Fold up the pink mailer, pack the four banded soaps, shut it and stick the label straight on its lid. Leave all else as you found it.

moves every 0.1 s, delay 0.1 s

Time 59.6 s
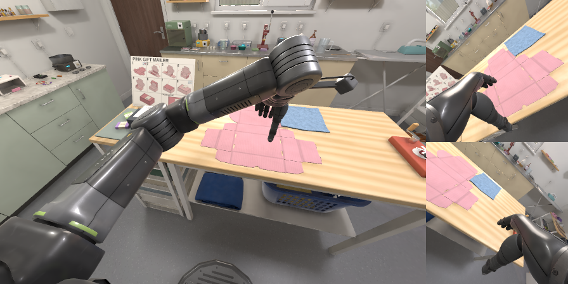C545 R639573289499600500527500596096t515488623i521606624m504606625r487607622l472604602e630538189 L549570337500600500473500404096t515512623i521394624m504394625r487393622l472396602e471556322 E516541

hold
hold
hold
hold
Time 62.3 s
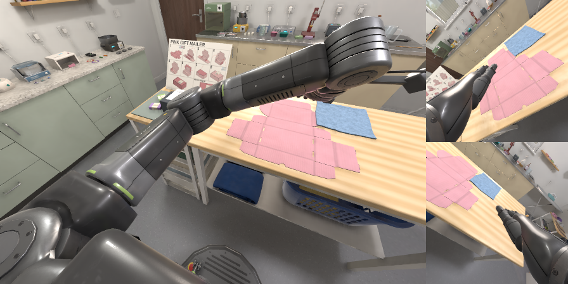C547 R647572269499600500541500591029t556603575i527642599m504653602r482645598l461620589e624537171 L564569330500600500459500409029t554396575i527357597m505347602r482355597l461378586e485555326 E524544

R505506504502502503500t501500500e504512504
R508510506502502505500t501500500e507520508 Ll500498498
R510515509502503506500t500500499l500502497e509526512
R512519513503503507500i500502497e510528514
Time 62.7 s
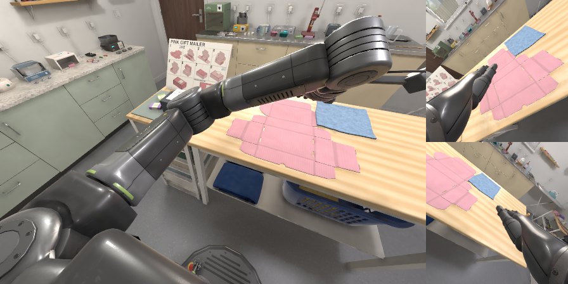C547 R649575271495600502543500590029t557603575i527642599m504653602r482645598l460622586e625541172 L564569330500600500459500409029t556396574i527357597m505347602r482355597l460377586e485555326 E524544

R512525518503503508500t497501500l500500499 Ll499499498
R510529524502503509500t498501500
R506534529501502509500t498501500i501503496e510538532 Ll500500499
R501537536500501510500e508539538 Ll500501501
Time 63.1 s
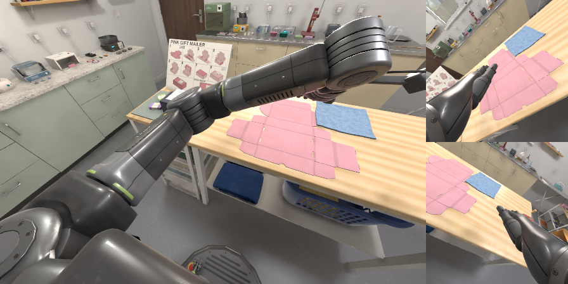C547 R653585278484599506546502589028t555604574i526642600m504653602r482645598l460623585e629553179 L564569330500600500459500409029t556396574i527357597m505347602r482355597l460376584e485555326 E524544

R496537543500500509500t501500500e506536544
R489538550498499509500i500503496e504534553
R481538555497497508500e500532557
R473534559496495506500i500502497e496526562
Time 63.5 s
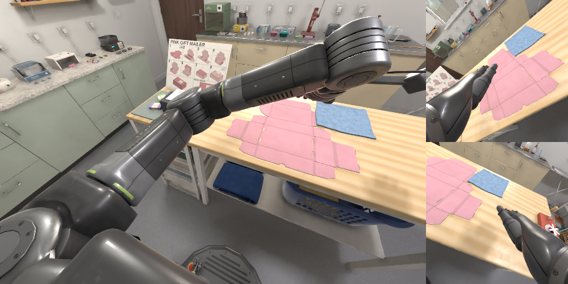C547 R651600295471596504545510589029t556604574i527642599m504653602r482645598l460623585e631567196 L564569330500600500459500409029t556396574i527357597m505347602r482355597l460377585e485555326 E524544

R465530562495494504500i500502498e492520565
R459524563494493502500e488513568
R455519562493492500500e484507569
R452512560493491498500i500503497e480500567
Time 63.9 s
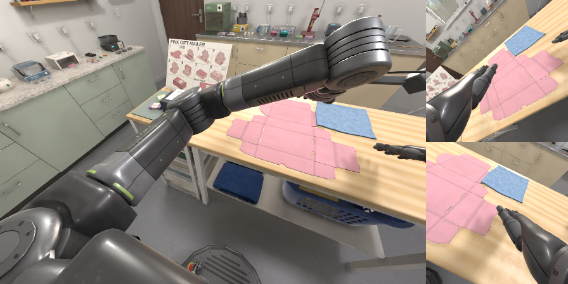C547 R638611318465594494536519591029t556604574i527644597m504653601r482645598l460623585e629576220 L564569329500600500459500409029t556396574i527357597m505347602r482355597l460377585e485555325 E524544

R451506556493491495500e477494564
R451500551494491493500e474490560
R453495546495491492500i500498501e472487554
R456492540495492491500i500498502e471485548
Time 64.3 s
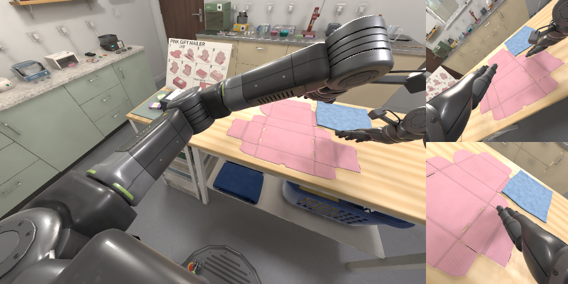C547 R621614338472594481527526593030t556604574i527645595m504653601r482645598l460623585e620574245 L564569329500600500459500409029t556396574i527357597m505347602r482355597l460377585e485555325 E524544

R461490534496493490500e472484542
R466489528496494490500e473484536
R471488523497495491500e475485531
R476488518498496493500e479487523
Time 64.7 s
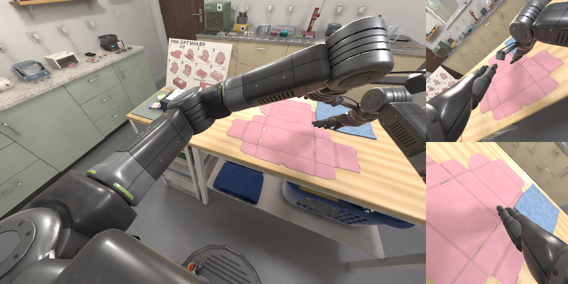C547 R607611350486595473521529593029t556604574i527643597m504653601r482645598l460623585e610568261 L564569329500600500459500409029t556396574i527357597m505347602r482355597l460377585e485555325 E524544

R481490513499497494500e484489517
R487493508499498496500
R493496503
R497497501
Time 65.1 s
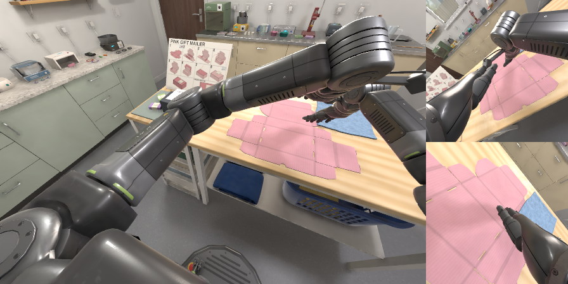C547 R602608355493595471520530593029t556604574i527643597m504653601r482645598l460623585e604564268 L564569329500600500459500409029t556396574i527357597m505347602r482355597l460377585e486555325 E524544

hold
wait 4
R498498498
hold
hold
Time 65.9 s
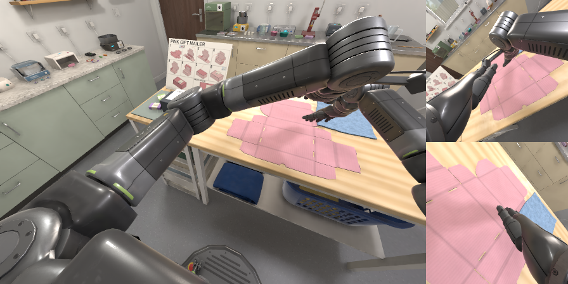C547 R601607355493596471520530593029t556604574i527643597m504653601r482645598l460623585e603564269 L564569329500600500459500409029t556396574i527357597m505347602r482355597l460377585e486555325 E524544

R498498499
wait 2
L496511514498502501500e488496506
L494524529495504503500e478491510
L491533542493505504500e471488512
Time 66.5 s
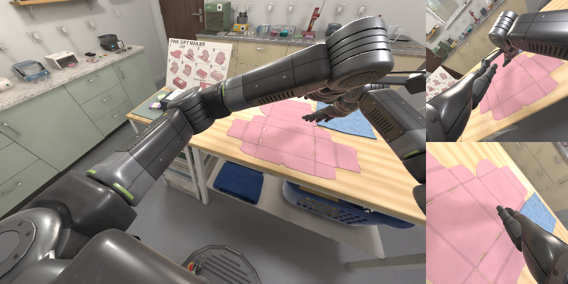C547 R601607355493596471520530593029t556604574i527643597m504653601r482645598l460623585e603564269 L564570330499600499459499409029t556396574i527357597m505347602r482355597l460377585e485554325 E524544

L491533543493505503500e477496509
L492533542494505503500
L493533541494505503500
L493533541494505503500
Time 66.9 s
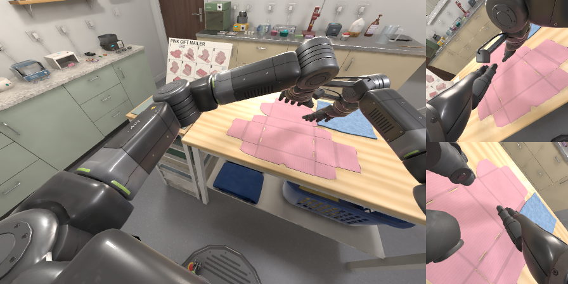C547 R601607355493595471520530593029t556604574i527643597m504653601r482645598l460623585e604563268 L562582345494599491453489412029t556396574i527357596m505347602r482355597l460377585e476552328 E524544

L492533541494505503500
L492533541494505503500
L492533541494506503500
L493533540494506503500
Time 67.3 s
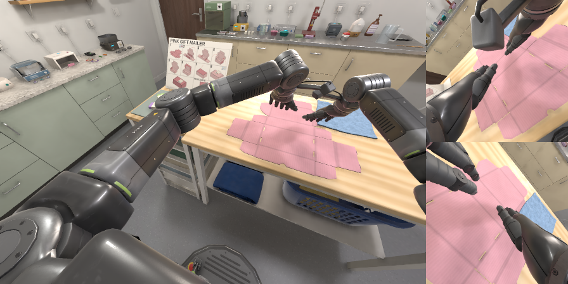C547 R601607355493596471520530593029t556604574i527643597m504653601r482645598l460623585e603563268 L559595361488598483448479417029t556396574i527357597m505347602r482355597l460377585e476557328 E524544

L494531537494505503500
L496521525
hold
L499499501
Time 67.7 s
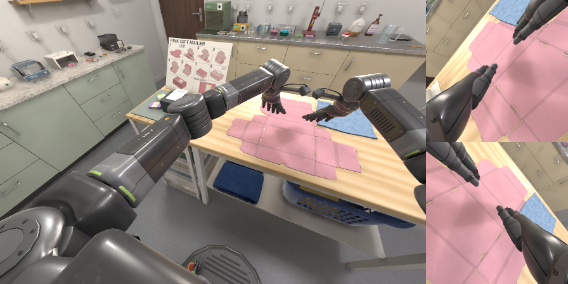C547 R601607355493595471520530593029t556604574i527643597m504653601r482645598l460623585e603563268 L556607374483595475444470423029t556396574i527357597m505347602r482355597l460377585e485559325 E524544

hold
hold
hold
hold
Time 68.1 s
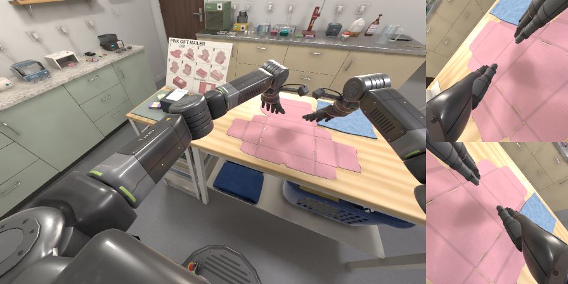C547 R601607355493595471520530593029t556604574i527643597m504653601r482645598l460623585e604563268 L557607375483596476444471423029t556396574i527357596m505347602r482355597l460377585e485559325 E524544

L498498498
L498498497
hold
hold
hold
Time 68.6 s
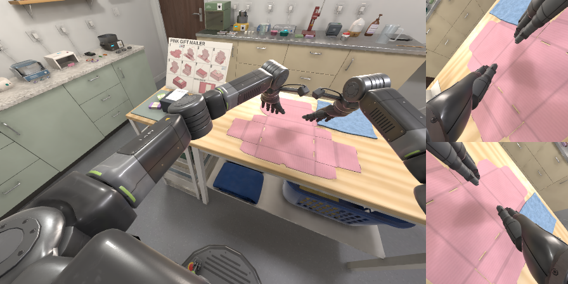C547 R601607355493595471520530593029t556604574i527643597m504653601r482645598l460623585e603563268 L556607374483596476444471422029t556396574i527357597m505347602r482355597l460377585e484560325 E524544

R499518499501500499500 L499518499
R499536499 L498536498
R498544498 L498544498
R499533499 L498533499
R498518499 L499518499
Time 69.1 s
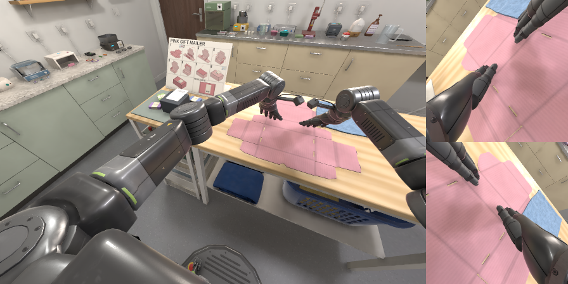C547 R601617355494596472520529594029t556604574i527643597m504653601r482645598l460623585e603569267 L556617374483596476444470423029t556396574i527357596m505347602r482355597l460377585e484565324 E524544

R496507499m500501500 L495508499
R484505503m500501500 L482505504e487501506
R469504509498499500500 L467504509
R456503509m503497504 L455503510
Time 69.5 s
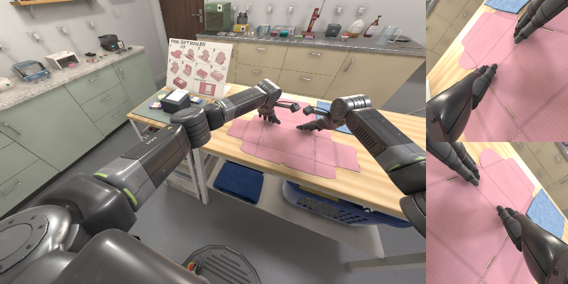C547 R600621356494596474521527594031t556604574i527643597m502656598r482645598l460623585e603572268 L555621375484596478443473422031t556396574i527357596m506344598r482355597l460377585e482568326 E524544

R451501504 L451503505
R456501488m505495507e499504500 L456502490m496504506
R464501473m506494507 L463501475m495505507
R472501462m506494508 L471501463m495506508
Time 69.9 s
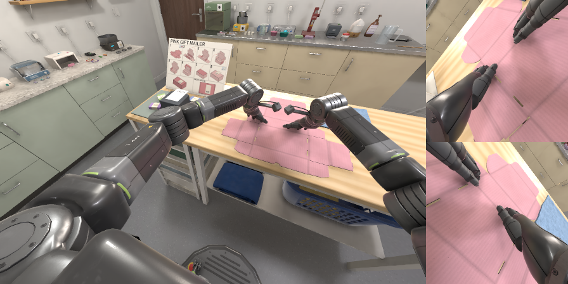C547 R584622357496596474520526594032t556604574i527643597m502658596r482645598l460623585e599573270 L540622377484596478443473422032t556396574i527357596m507341595r482355597l460377585e465571329 E524544

R477501457m504493509 L475501459m496510512e464505501
R480501457497500501500m502492510 L479501459m497510512
R482502460 L480501461497500502500m499511512
R483502465m500492509 L482503465m500510511
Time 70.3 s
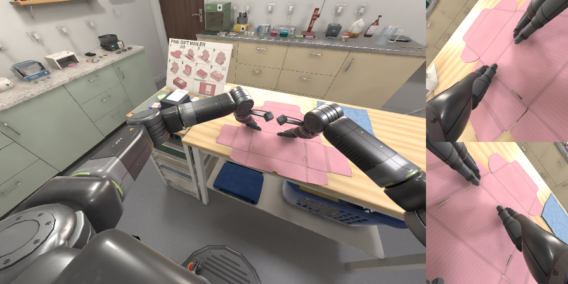C547 R575622344496597474520526594031t556604574i527643597m507657598r482645598l460623585e607576262 L531622364485597479443474422031t556396574i527357596m502344598r482355597l460377585e449573331 E524544

R486502470m499492509 L485503471m502510511
R491502480 L490503481
Rm499491510 Lm503510511
Rm499490510 L497504496
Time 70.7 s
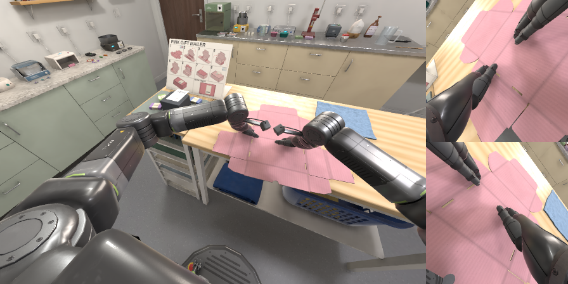C547 R570622334496597474520526594030t556604574i527643597m506656599r482645598l460623585e611579257 L526621354485597479443474422030t556396574i527357596m502345600r482355597l460377585e442575330 E524544

hold
Rm499489511 Lm503510510
R504495499m499489511
R512482503497501499500
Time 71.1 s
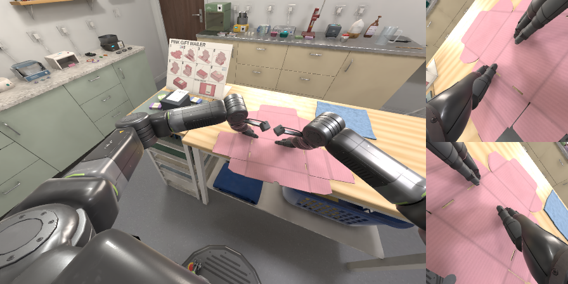C547 R570622334495597474520526594030t556604574i527643597m505655600r482645598l460623585e611579257 L526621353485597479443474422030t556396574i527357596m503345601r482355597l460377585e442575330 E524544

R525477509499501497500m499489511 L499496500498499503500m503511511
R538483516500502494500m499496504 L500483507499497504500
R546493521501502493500m500506494 L503477517502493505500
R549499523502502492500m500508492 L505483529505489505500m500505505
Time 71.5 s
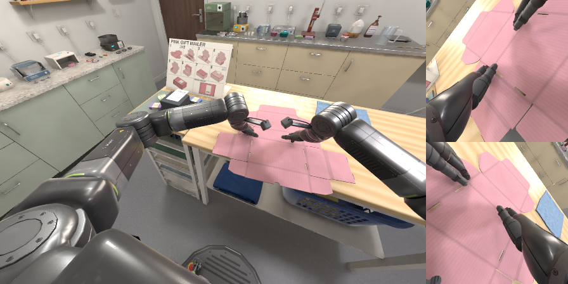C547 R579616337499596474522526594024t556604574i527643597m505644611r482645598l460623585e612575258 L526619354484596479445473421027t556396574i527357596m506352608r482355597l460377585e443574330 E524544

R550500523503501492500m500508492e500490504 L507494536508487506500m499493494
R550501522503501492500e499490505 L507500539509486506500m498491491
R545505520503501492500m500502498 L507506534509487505500m498493492
R538515516503501493500 L505516527508489504500m499496495
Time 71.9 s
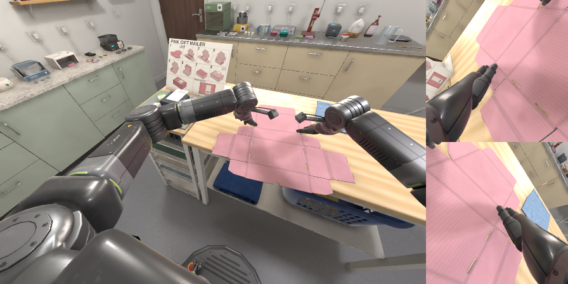C547 R597616345507597476526522594029t556604574i527643597m504652603r482645598l460623585e611571259 L528616366480597484460477412027t556396574i527357596m505350607r482355597l460377585e451570331 E524544

R526523509502501495500 L502524516506492503500e516506498
R513526502 L500526506e508508498
R502520498501500499500 L499519499
R498510497
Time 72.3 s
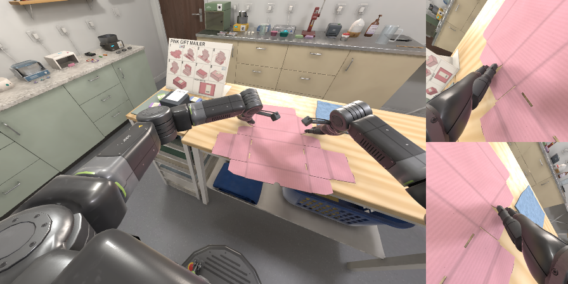C547 R609623350513597477529518594029t556604574i527643597m504653602r482645598l460623585e610572260 L529623374477597489471482406029t556396574i527357596m504346602r482355597l460377585e458571330 E524544

R498504494 L497504494i501501502m501501502
R497503490 L496503490i501501502m501502503
R495502484499501500500 L495502487499501501500m501503504
R493502477499503500500i500499502 L496502486498503501500m501503503
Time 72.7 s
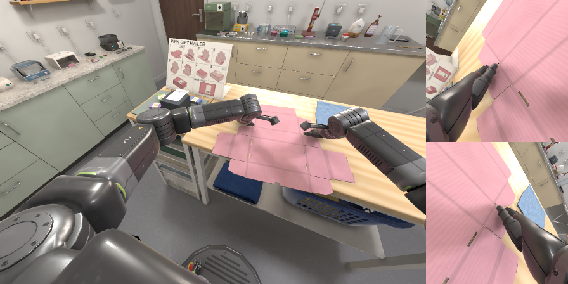C547 R609625349514597480529516594031t556604574i527644596m503656599r482645598l460623585e611574258 L529625373478597491471484406032t556396574i526355595m504343598r482355597l460377585e457572330 E524544

R492501471498505500500m502497504 L496501486498506501500m501503504
R490501467498507501500i500498503 L497502485498508500500i501502502m501504504
R490501467498508501500i500497503m501496505 L497502486498508501500m502505506
R491501471498507501500i500496504m501495506e510501485 L498502488498507501500m502504505
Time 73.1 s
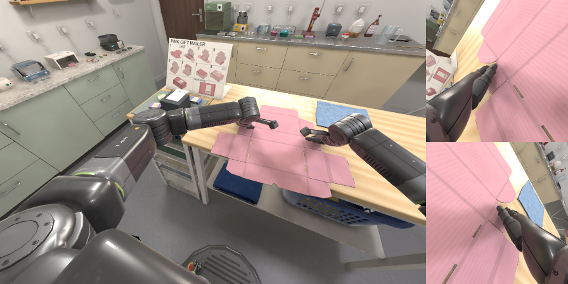C547 R606625340513597479534515593031t556604574i527645595m505656599r482645598l460623585e616576252 L528625369477597492466484407031t556396574i526356596m503344599r482355597l460377585e453573331 E524544

R494501479498505501500m500495507e506499491 L498501491498505501500i501502503m502506507
Ri501498501m500495506
R498502495 Lm503507507
Rm500496504 Li501503503m503506507
